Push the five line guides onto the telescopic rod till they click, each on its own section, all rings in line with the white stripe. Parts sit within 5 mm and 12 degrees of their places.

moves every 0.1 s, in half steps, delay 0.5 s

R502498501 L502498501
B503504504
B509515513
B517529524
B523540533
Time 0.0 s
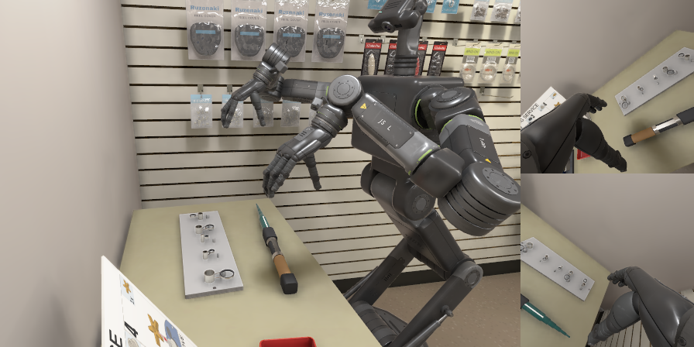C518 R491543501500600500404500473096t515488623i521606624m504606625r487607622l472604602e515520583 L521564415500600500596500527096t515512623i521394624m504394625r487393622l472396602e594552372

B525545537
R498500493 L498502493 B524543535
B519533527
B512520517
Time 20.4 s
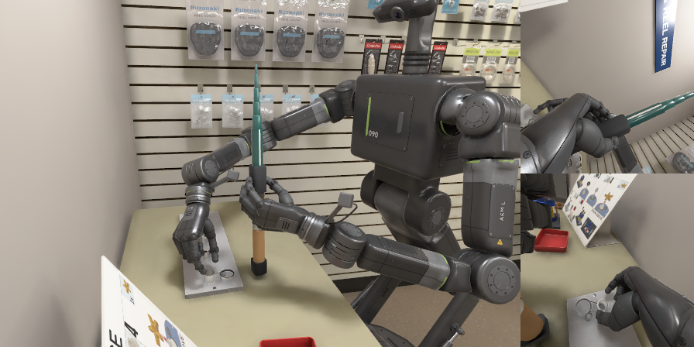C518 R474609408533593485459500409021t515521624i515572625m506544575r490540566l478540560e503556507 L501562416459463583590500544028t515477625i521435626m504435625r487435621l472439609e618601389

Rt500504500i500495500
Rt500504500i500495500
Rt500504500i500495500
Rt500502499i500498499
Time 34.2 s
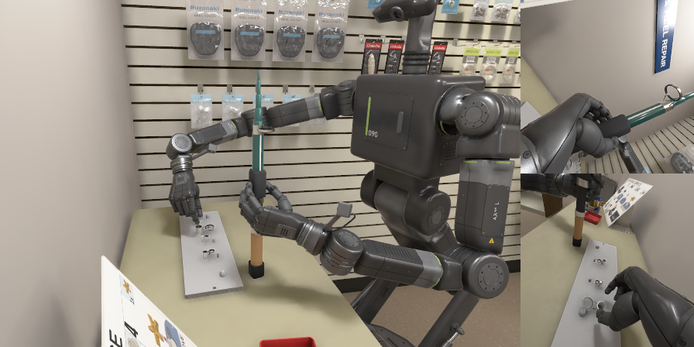C518 R458608465529596500499500400018t515523624i515571625m507543574r490540566l479539560e501548536 L501565416460460582590501544028t515478625i521435626m504435626r488435622l473438609e618603396

hold
R501498498
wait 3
R501510498
R500524500t500502500i500498500
R502532501t500504500i500496500
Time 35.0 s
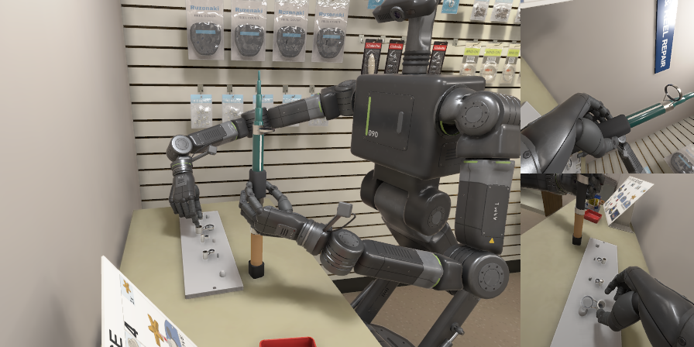C518 R458608465528596500499500400018t515523624i515571625m507543574r490540566l479539560e501548536 L501565416460460582590501544028t515478625i521435626m504435626r488435622l473438609e618603396

R502528501
R503518499t500503500i500496500
Rt500503500i500496500
Rt500503500i500496500
Rt500503500i500496500
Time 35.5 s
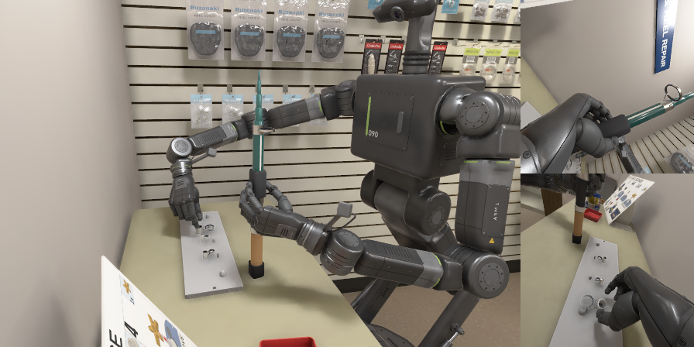C518 R458611465528596500499500400018t515524624i515570625m507543574r490540566l479539560e501549535 L501565416460460582590501544028t515478625i521435626m504435626r488435622l473438609e618603396

Rt500503500i500496500
Rt499503500i500495500
Rt500501500i500498500
Rt500506498i501494498m500500499r500500498l500501498
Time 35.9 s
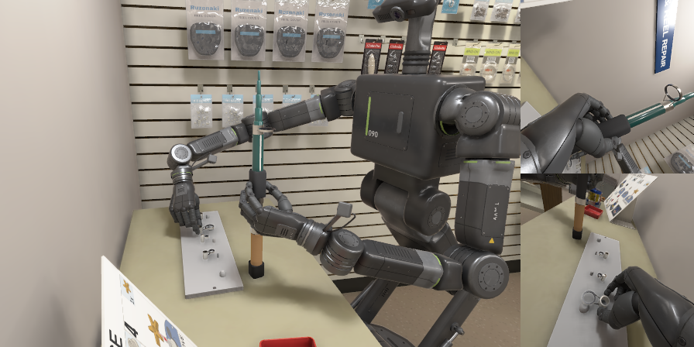C518 R458615465528596500499500400012t515528624i515566625m507543574r490540566l479539560e501551534 L501565416460460582590501544028t515478625i521435626m504435626r488435622l473438609e618603396

Rt501510497i501491496m500500497r500500497l500500497
Rt501511497i501490497l501500497
Rt501511497i501490497m500500497r500500497l501500497
Rm500500497r500500497
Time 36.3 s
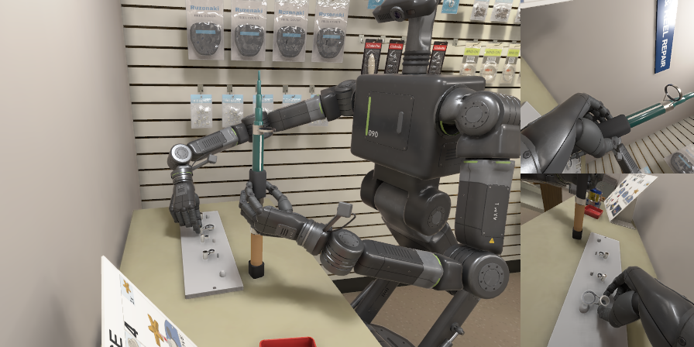C518 R458615465528596500499500400008t515530624i515562626m507543574r490540566l479539560e501551534 L501565416460460582590501544028t515478625i521435626m504435626r488435622l473438609e618603396

R502496501i502490497m500500497l500500498
R500486500m500500497r500500497l500500498
R501470498
R498444495500504500500m500500497r500500497l500501498
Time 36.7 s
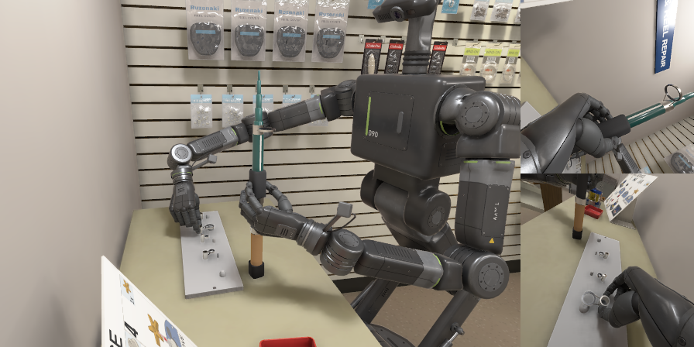C518 R458615465528596500499500400006t515531624i515561625m507544571r490540564l479539557e501551534 L501565416460460582590501544028t515478625i521435626m504435626r488435622l473438609e618603396

R496420494500508500500e493460523
R491402490500516500500e491450527
R489392485498522499500m500501497r499501498l500501498e491450522
R490390483498524499500
